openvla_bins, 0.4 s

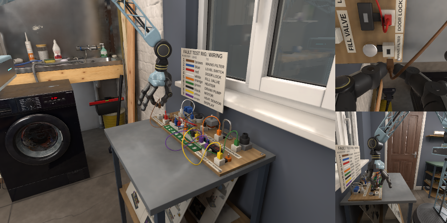R -46 -46 1072, -8 89 45, -90 13 -41, 5, tips 0 -17 175, 30 95 176, 0 11 177, -30 95 176. Base. Camera 447, -2 -93 -36

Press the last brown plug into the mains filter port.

129 142 133 127 121 125 0 128 128 128 128 128 128 128 128 128 128 128 128 128 128 128
